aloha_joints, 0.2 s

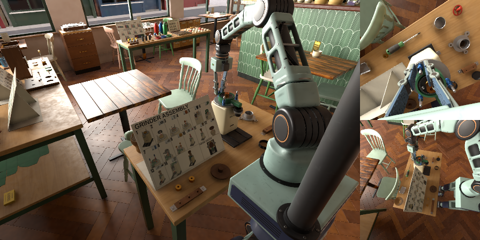R joints 32 45 11 74 -8 62 -5, 572 -261 234, 0 0 -100, -26 -97 0, 23. Torso joints 422. Base. Camera -136 486 734, 68 -46 -57, -58 -82 -3
[0.558, 0.783, 0.183, 1.291, -0.146, 1.077, -0.093, 0.17, 0.422, 0.000, 0.000, 0.000]

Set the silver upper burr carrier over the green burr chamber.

[0.561, 0.760, 0.187, 1.269, -0.142, 1.121, -0.107, 0.46, 0.422, 0.000, 0.000, 0.000]
